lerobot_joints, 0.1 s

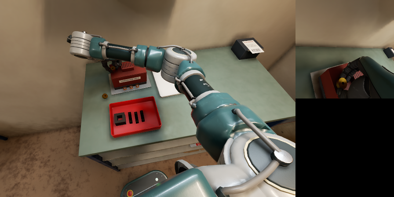R joints 70 18 -74 79 35 -110 109, 629 -73 119, 0 1 -100, 51 -86 -1, 19, tips 16 30 124, 23 65 125, 6 63 124, -10 43 56, -22 42 51. Torso joints 777. Base. Head -24 57. Camera 118 -30 605, 49 -22 -84, -41 -91 0
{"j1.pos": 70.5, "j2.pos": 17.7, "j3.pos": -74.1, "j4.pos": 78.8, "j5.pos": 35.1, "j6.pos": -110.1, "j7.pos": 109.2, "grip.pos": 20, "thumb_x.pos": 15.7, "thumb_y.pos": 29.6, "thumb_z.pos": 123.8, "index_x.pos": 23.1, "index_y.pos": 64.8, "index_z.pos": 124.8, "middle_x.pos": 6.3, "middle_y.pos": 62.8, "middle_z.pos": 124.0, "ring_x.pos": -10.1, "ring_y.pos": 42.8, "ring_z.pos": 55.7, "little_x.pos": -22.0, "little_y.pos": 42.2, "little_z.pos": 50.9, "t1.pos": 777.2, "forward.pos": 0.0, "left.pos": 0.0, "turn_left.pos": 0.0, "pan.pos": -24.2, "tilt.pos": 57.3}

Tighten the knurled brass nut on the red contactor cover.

{"j1.pos": 70.5, "j2.pos": 17.5, "j3.pos": -74.2, "j4.pos": 78.3, "j5.pos": 35.0, "j6.pos": -110.1, "j7.pos": 108.9, "grip.pos": 4, "thumb_x.pos": 18.2, "thumb_y.pos": 37.6, "thumb_z.pos": 121.9, "index_x.pos": 22.8, "index_y.pos": 59.7, "index_z.pos": 123.7, "middle_x.pos": 6.4, "middle_y.pos": 61.3, "middle_z.pos": 123.3, "ring_x.pos": -10.3, "ring_y.pos": 43.1, "ring_z.pos": 55.3, "little_x.pos": -21.3, "little_y.pos": 41.3, "little_z.pos": 51.5, "t1.pos": 777.2, "forward.pos": 0.0, "left.pos": 0.0, "turn_left.pos": 0.0, "pan.pos": -24.1, "tilt.pos": 57.3}
